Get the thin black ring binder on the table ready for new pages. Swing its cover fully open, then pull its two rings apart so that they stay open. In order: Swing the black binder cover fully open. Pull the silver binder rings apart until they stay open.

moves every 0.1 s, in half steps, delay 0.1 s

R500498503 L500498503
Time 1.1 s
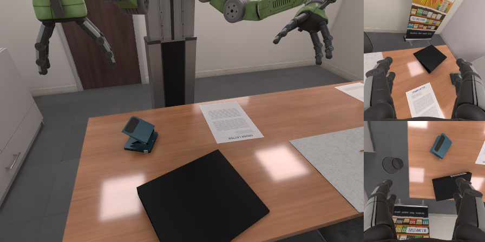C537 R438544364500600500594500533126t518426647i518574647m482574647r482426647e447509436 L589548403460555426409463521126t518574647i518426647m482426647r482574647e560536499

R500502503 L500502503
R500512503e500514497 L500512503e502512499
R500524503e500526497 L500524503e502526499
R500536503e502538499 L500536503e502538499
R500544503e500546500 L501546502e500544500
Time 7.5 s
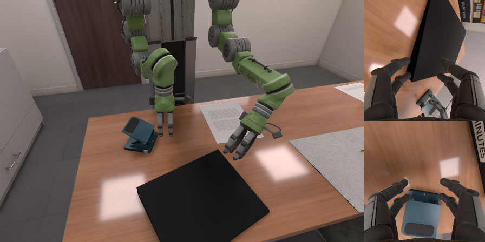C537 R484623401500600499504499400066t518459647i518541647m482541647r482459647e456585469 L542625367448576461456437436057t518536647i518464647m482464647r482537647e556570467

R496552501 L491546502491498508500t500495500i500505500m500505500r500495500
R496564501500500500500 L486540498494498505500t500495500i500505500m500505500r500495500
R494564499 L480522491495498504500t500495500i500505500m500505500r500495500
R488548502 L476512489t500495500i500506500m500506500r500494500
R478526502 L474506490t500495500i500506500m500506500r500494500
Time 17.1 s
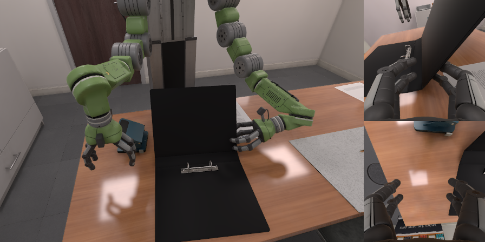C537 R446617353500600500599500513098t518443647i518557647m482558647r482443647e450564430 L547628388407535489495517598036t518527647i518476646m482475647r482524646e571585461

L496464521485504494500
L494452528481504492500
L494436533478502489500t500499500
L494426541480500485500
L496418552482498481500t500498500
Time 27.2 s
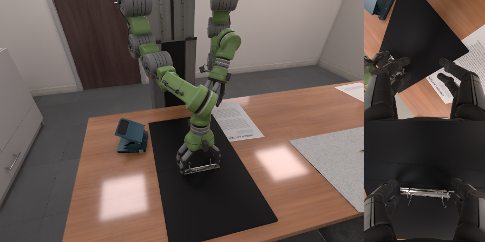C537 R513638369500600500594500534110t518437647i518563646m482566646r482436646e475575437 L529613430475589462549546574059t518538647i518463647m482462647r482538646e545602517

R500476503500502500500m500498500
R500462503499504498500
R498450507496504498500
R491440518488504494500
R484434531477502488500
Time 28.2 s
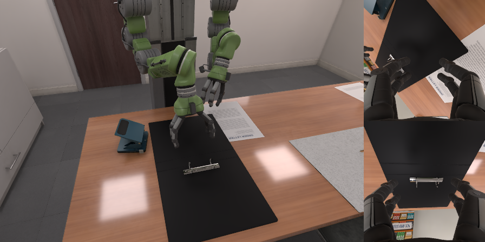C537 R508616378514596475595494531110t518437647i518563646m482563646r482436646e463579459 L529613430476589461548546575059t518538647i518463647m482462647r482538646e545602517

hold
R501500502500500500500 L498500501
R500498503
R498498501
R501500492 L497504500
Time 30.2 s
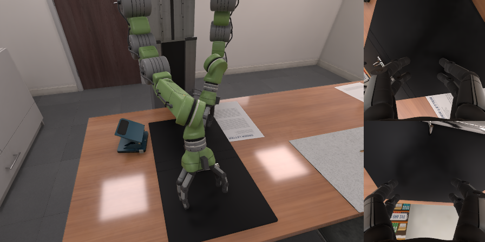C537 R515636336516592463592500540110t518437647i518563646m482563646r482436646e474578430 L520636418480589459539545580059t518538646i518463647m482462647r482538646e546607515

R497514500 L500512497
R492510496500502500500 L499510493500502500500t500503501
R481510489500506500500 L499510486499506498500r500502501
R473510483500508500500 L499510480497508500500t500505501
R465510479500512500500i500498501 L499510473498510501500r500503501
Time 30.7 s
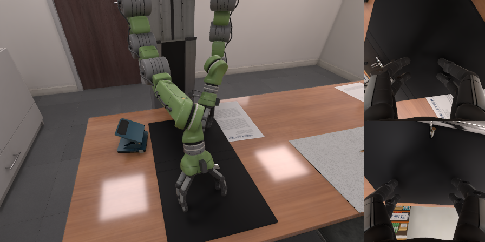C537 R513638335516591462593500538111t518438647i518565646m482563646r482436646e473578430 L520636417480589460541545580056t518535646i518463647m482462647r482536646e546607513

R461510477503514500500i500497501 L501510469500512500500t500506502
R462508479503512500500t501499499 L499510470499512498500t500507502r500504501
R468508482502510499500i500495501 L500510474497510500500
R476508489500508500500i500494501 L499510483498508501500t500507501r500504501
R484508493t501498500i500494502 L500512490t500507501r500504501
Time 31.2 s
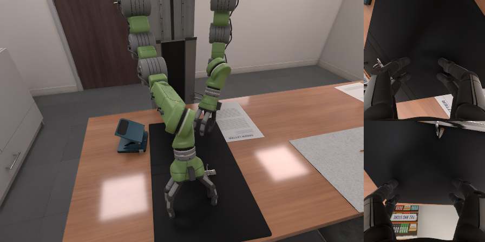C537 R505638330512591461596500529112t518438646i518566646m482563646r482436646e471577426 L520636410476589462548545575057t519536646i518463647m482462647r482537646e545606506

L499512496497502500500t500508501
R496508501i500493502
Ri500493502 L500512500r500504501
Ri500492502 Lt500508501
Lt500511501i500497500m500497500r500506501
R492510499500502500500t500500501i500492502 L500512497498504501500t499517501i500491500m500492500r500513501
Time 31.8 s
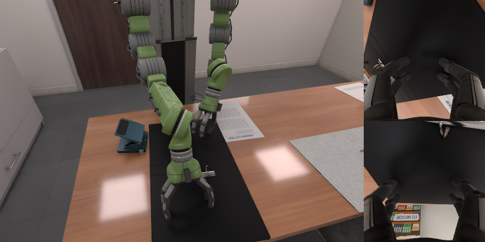C537 R503638328511591460596500527113t519436646i518565646m482563646r482436646e471577425 L519636409475589462549545575059t519537646i518462647m482462647r482538647e544606504

R485510497500504500500t500501501i500492502 L499514493t499521500i500490500m500490500r500517500
R482510497501506502500 L501514492500506500500t499522499r500517500
R483508495501506502500i500494501 L504516492499506498500t499521499r500515500
R489502496 L505512496t499519498r500514499
R494490499 L506504501
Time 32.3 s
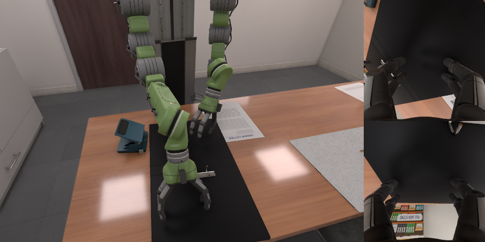C537 R500638327510591460597500523108t518437647i518562647m482563646r482436646e470577425 L519634407474589463551545573080t519548647i518453647m482452647r482548647e544606501

R498472501e498486504 L505488503t500509499i500501500m500501500r500506499e502500509
R499450506i500501499 L505470509498502501500t500495501i500508500m500508500r500492500e500498497
R497428515i500505499 L507442515t500482501i500515499m500516499r500479500
R493414526 L512422521t500476499i500523497m500523497r500471498
R490412526 L513422523t500499500i500493500m500493500r500502500
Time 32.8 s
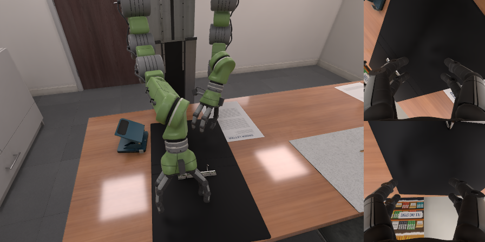C537 R499627329509591460597500523107t519437647i518560647m482563646r482436646e469574427 L520626408474589463552545572067t518545647i518462646m482462646r482542647e544605500

R492422522 L512432521t500507500
R495446517 L508450514
R498466510 L506470508
R499484506 L504486505
hold
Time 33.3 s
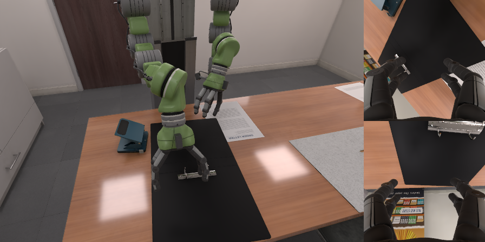C537 R498612333509591460597500523109t519437647i518562647m482563646r482436646e468571430 L523613412473589463552546572079t518548647i518453647m482453647r482547647e544602498

hold
hold
hold
hold
hold
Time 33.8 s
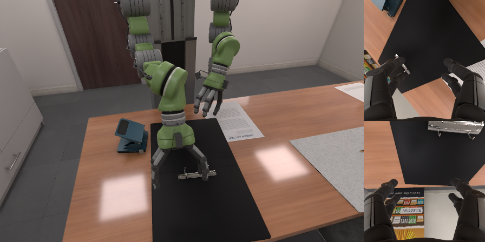C537 R498612333509591460597500523109t519437647i518562647m482563646r482436646e468570430 L523612412473589463552545572079t518548647i518452646m482452647r482548647e544601498

hold
hold
hold
hold
hold
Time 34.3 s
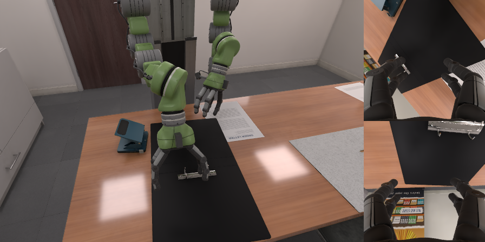C537 R498612333509591460597500523109t519437647i518562647m482563646r482436646e468570430 L523612412473589463552545572079t518548647i518452646m482452647r482548647e544601498

done
